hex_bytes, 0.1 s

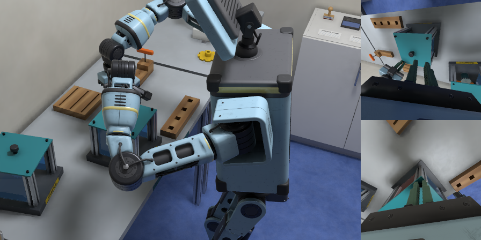R -220 1135 1573, 0 100 0, 77 0 64, 9. L -159 1004 1347, -7 90 42, -62 29 -73, 17. Base. Camera 1325, 2 62 78, 100 -3 0

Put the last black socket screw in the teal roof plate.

8008008007FB7FCAA0FFF82A7F187078A85F616D7F800800800
